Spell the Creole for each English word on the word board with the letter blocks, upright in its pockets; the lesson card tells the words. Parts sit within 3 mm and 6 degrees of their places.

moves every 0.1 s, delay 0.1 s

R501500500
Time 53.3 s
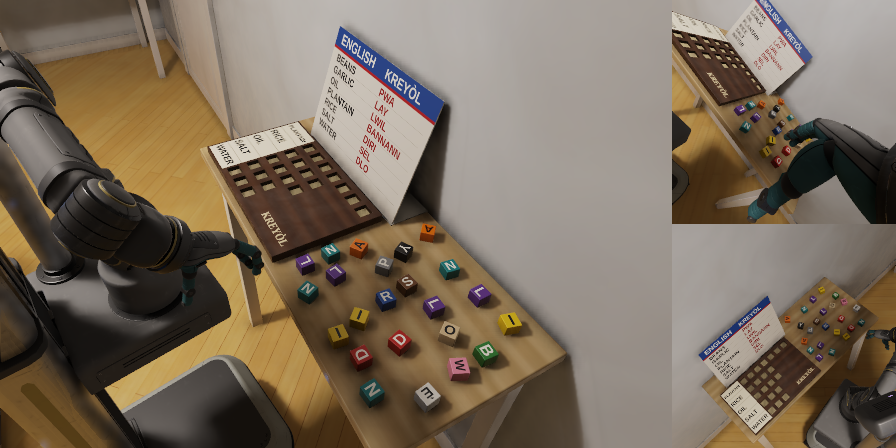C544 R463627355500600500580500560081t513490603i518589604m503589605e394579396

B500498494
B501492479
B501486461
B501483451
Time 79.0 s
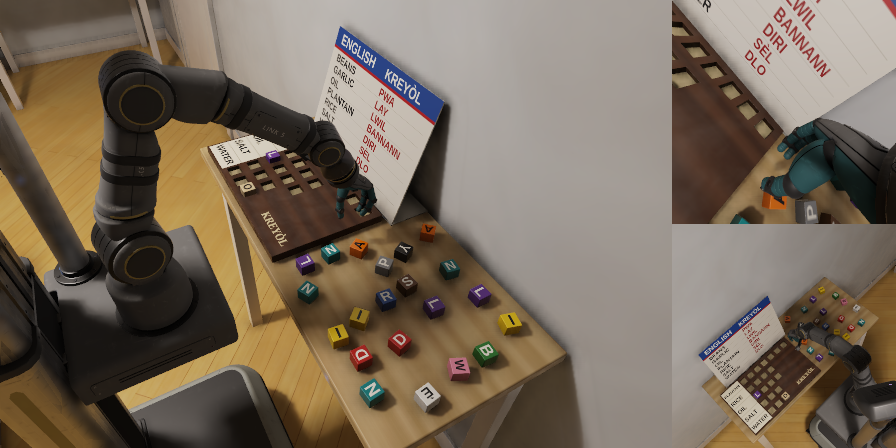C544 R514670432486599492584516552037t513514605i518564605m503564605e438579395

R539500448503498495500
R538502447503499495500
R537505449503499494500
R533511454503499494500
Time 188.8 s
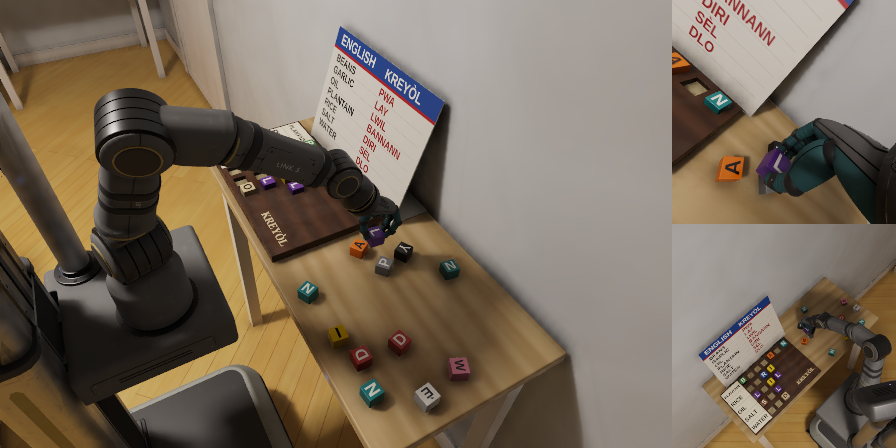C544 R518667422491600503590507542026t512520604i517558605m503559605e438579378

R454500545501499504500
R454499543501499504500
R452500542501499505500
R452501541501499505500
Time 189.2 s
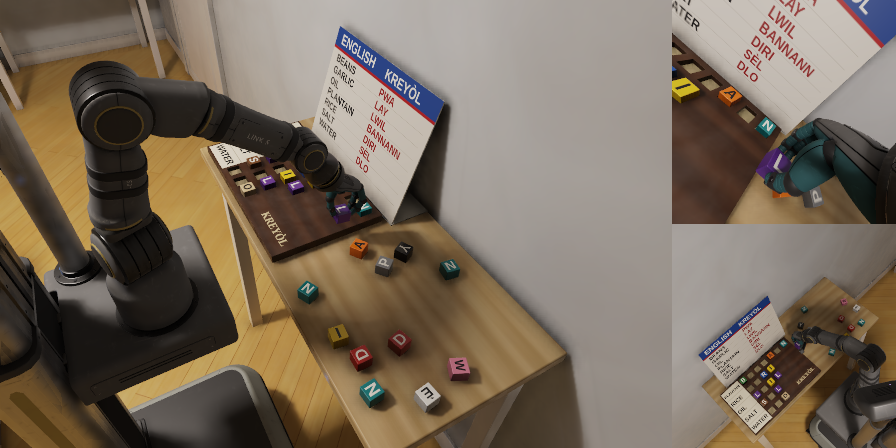C544 R501667439486599504590511543026t512520604i517558605m503559605e427576389

R451501540502498504500
R450500539502498504500
R449499538502499504500
R449499537502499504500
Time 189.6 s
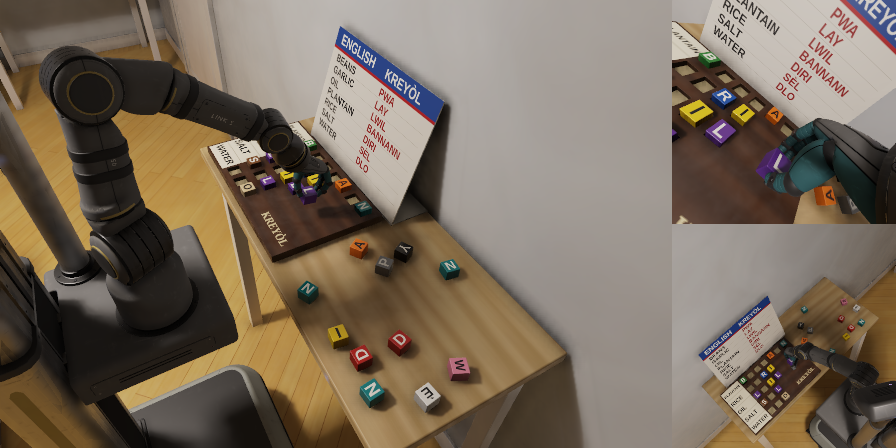C544 R483667454482598505588514545026t512520604i517558605m503559605e413577399

R448500536502499504500
R448500536502499504500
R448501536501499504500
R449503535501499504500t500511497i500492498e473511510
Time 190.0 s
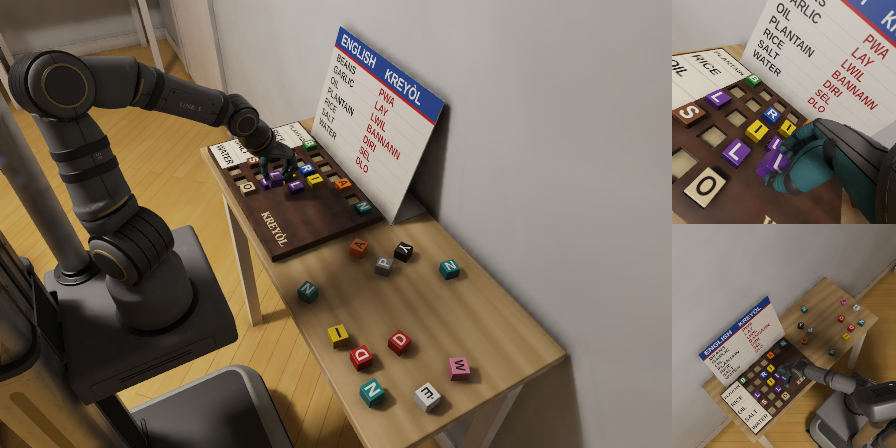C544 R464667468477597507587517546026t512520604i517558605m503559605e402580403

R455507531501499504500e480509510
R462512526e491506509
R477515517501499502500e500502508
R489516508e504501507
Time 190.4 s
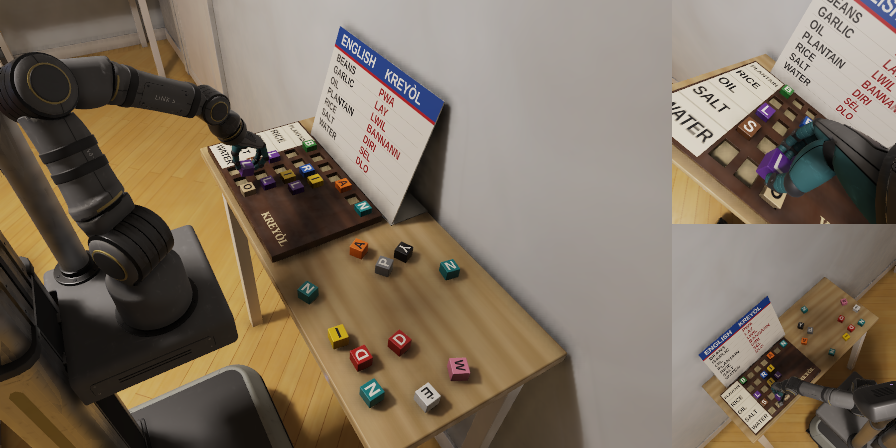C544 R447671479474596507586520547026t512520604i517558605m503559605e397583406

R498511502501500501500
R500506500
hold
hold
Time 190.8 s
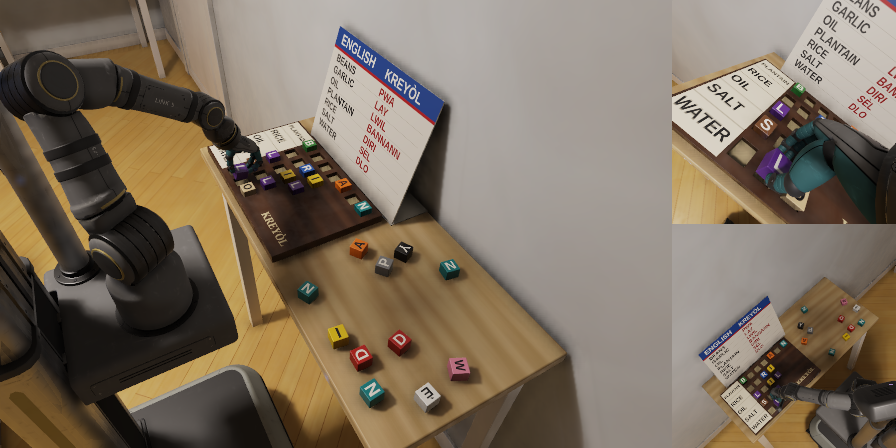C544 R445674480473596508586520547026t512520604i517558605m503559605e398583408

R502500499
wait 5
R502499499
hold
hold
R501500500
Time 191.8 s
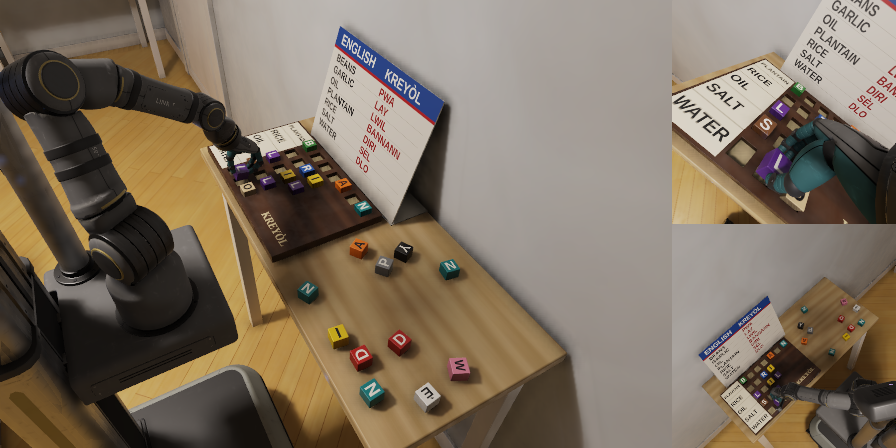C544 R446674480473596508586520547026t512520604i517558605m503559605e398583408

hold
hold
Re505498498
Re514494495
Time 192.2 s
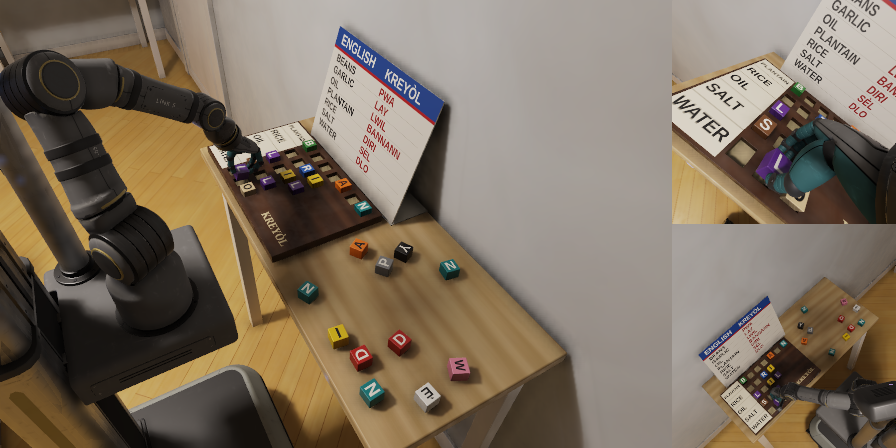C544 R446675480473596508586520547026t512520604i517558605m503559605e398583408

Re521491493
Re524490492
Re523492493
Re522493493
